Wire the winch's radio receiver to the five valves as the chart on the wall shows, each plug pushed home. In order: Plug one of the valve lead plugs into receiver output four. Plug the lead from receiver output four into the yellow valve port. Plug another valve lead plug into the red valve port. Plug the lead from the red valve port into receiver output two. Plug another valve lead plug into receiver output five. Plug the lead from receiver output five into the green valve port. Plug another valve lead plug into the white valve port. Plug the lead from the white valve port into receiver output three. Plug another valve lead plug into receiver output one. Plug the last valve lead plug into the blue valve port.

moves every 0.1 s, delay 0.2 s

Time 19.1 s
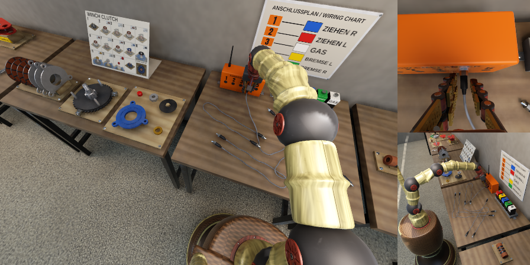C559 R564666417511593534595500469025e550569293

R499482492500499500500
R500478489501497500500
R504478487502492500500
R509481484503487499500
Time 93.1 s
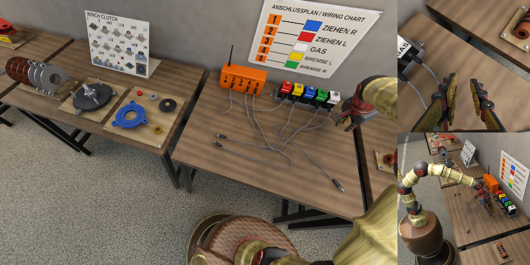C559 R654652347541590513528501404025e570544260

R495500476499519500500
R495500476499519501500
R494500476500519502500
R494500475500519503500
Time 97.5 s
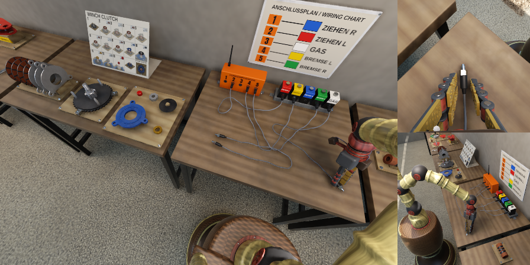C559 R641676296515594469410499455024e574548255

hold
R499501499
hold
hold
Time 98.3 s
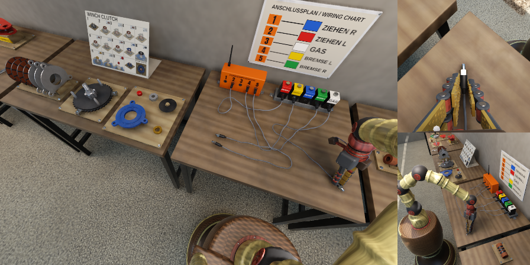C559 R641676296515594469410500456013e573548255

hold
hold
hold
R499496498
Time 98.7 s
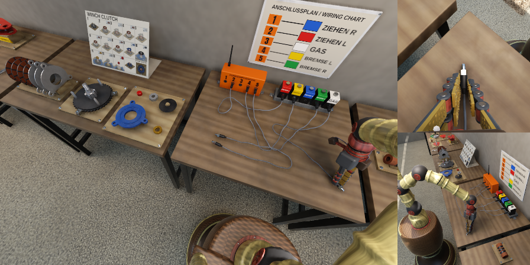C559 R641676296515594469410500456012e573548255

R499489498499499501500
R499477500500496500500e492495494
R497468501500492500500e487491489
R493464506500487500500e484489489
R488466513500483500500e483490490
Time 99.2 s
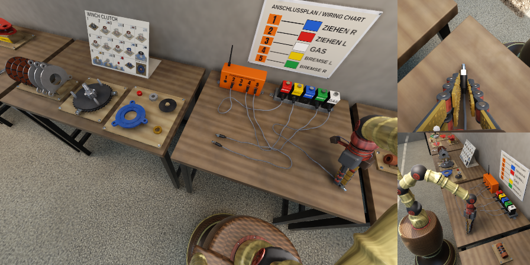C559 R641672296515594469412499453012e571547253

R482475522500482500500
R477483528499482500500
R474490532499481500500
R472496533500481500500
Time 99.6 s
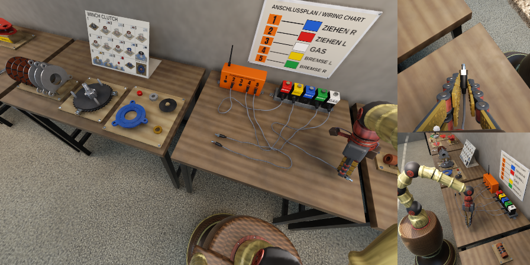C559 R636659302522594474425500434012e564542248

R472498532500482499500
R472498532500482499500
R472499533500481500500
R473499533500481500500
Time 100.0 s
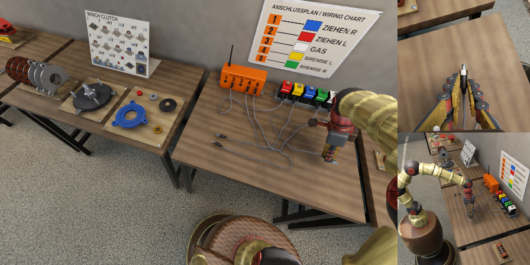C559 R625656316530593480447499416012e559541249

R473499533500482499500
R473498533501482499500
R473498533501481499500
R473498533501481499500
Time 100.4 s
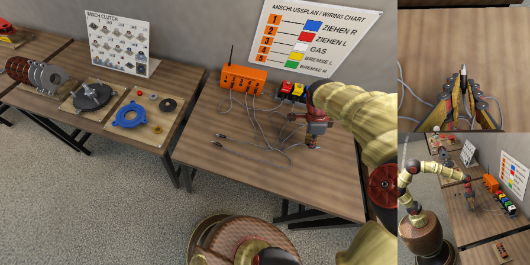C559 R613656331537592488472499404012e556542253

R473498533501481499500
R473499532501482499500
R473498532501482499500
R473498533501481499500
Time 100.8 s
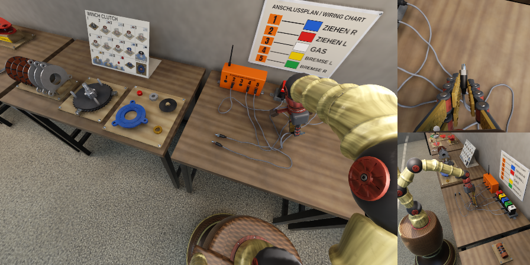C559 R601656346540591499501499400012e553542256

R473498533501481500500
R473499532501481500500
R473498533501481500500
R473498533501481501500
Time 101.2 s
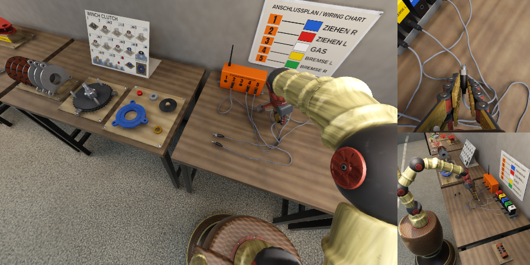C559 R589656361541591511528499404012e550543261

R473498532500482502500
R473498532500482502500
R472498532499481502500
R472498532499481502500
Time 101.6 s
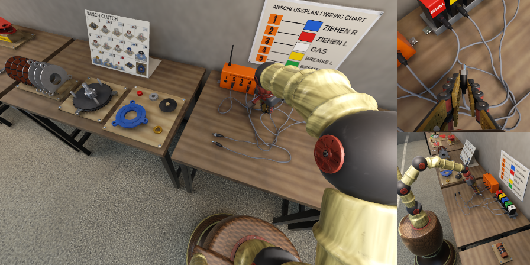C559 R577656376535591522554499416012e548545267

R473498532499481502500
R473498532499481502500
R473499533499481502500
R474501533499482502500
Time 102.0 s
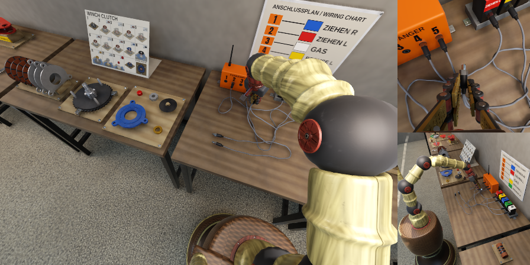C559 R564656391526592528575499434012e546547275

R477504533499482502500
R482508531499484502500
R491513524499488501500
R498514517500493501500
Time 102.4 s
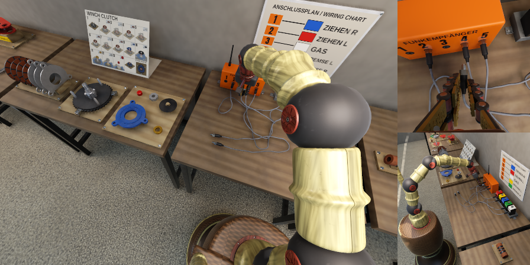C559 R553658406515594531591499458012e544552286

R502511510
R502505505501499500500
R501502501
hold
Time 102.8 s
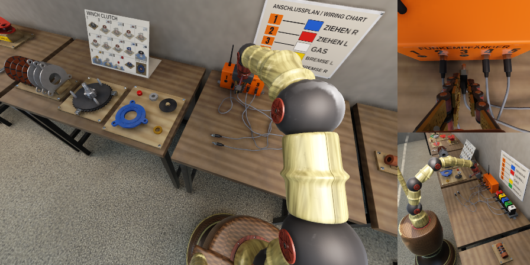C559 R551664414510594531595500469013e545558293

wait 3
R501498498
hold
R501497498
hold
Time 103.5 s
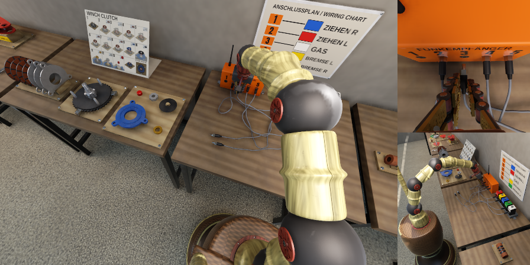C559 R551665415510594532595500470013e545559294

hold
hold
R502498502499500501500
R503498505497500501500
R504498506
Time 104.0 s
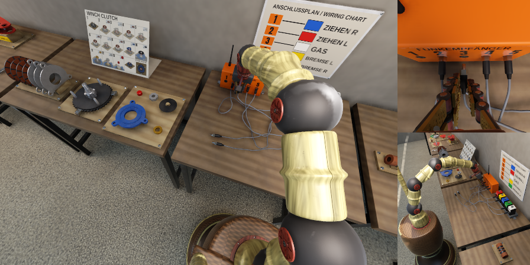C559 R551665415510594532595500470013e545559294

R503498506
R503497505
R503497505
R503498505
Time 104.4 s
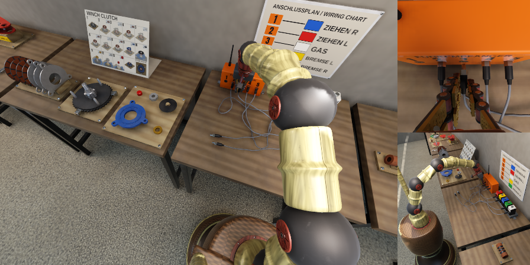C559 R552665417509595529595500470013e546561298

R503498506
R503496507502500500500
R503496508503500500500
R504495509504500499500
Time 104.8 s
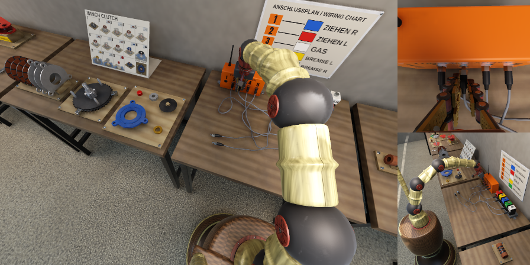C559 R553665420509595528595500470012e546563300

R504495510505500499500
R503495509
hold
hold
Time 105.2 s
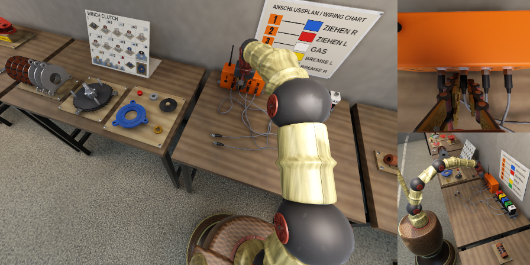C559 R554665422510595529595500469012e546564302

R501496503502500500500
R500497499501500500512
R500498498
R500498498501500500500
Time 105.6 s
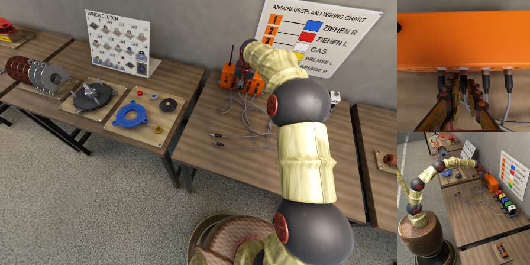C559 R554665422510595529595500469012e547564302

hold
hold
hold
hold
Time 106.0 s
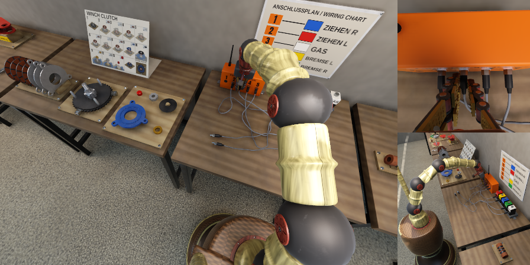C559 R554665421510595530595500469016e546563300

hold
R501497498
R500493497
R499488495
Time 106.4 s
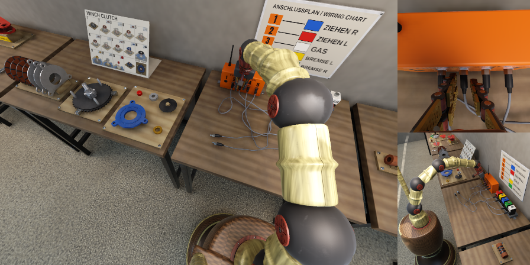C559 R553665421510595530595500469025e546563300

R498481491500498500500
R497477487500496500500
R494476483502492500500
R492480479503487499500
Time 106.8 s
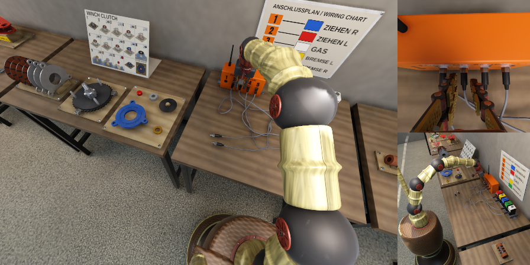C559 R553660419509595530595500470025e546560297

R491485476503483499500
R490489475503482500500
R489493474503481500500
R488495473503481500500
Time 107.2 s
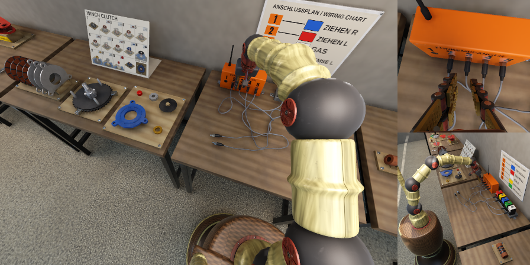C559 R549652411504594535599500488025e546552287

R488498472503481501500
R489499473502481501500
R489500473501481501500
R488500473501481501500
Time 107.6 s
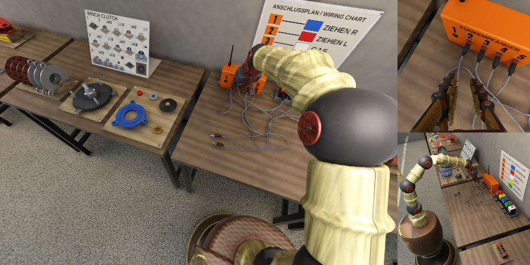C559 R544651400493592540599500516025e547546275

R488500473501481500500
R488499472501481500500
R488499472500481501500
R489500472499481501500
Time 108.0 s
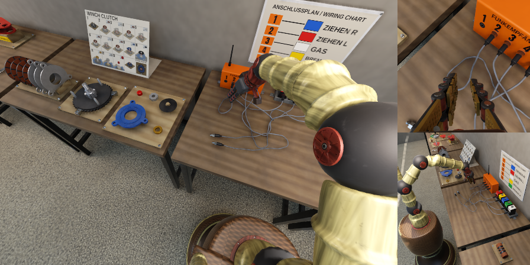C559 R539651389482590538590500543025e547543267

R489500473499481500500
R489500473499481499500
R488500472499481499500
R488501471498481499500
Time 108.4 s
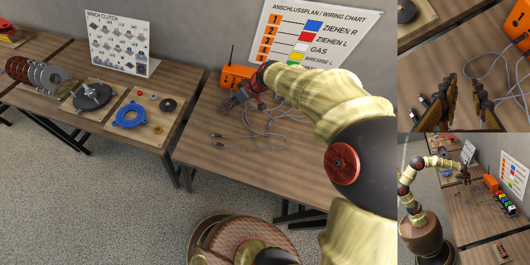C559 R533652377471590532574500567025e548542261

R489500472498482498500
R489500473498482497500
R489502472498481497500
R489504473498481498500
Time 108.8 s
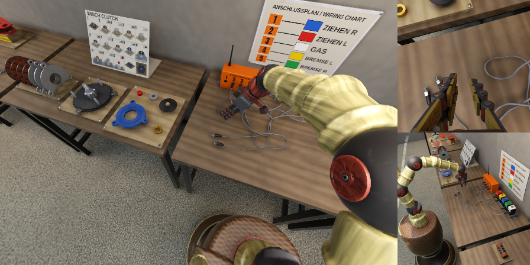C559 R528652366466591521553500585025e547541257

R491507477499482498500
R494509482499483498500
R497509489499488499500
R499507496499493499500
